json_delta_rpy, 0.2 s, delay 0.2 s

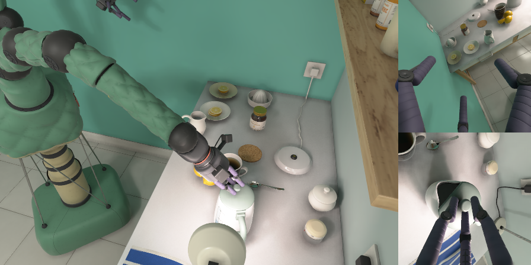R 504 -811 192, 53 -31 -79, 69 -39 61, 26. L 501 32 417, 52 -70 -50, -79 -61 2, 102. Camera 170 -1190 869, 35 64 -69, 88 -48 1

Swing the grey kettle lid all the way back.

{"right": {"position": {"x": -1.5, "y": -3.1, "z": 5.5}, "rotation": {"roll": 3.7, "pitch": -4.7, "yaw": -1.9}, "grip": 0.25}}
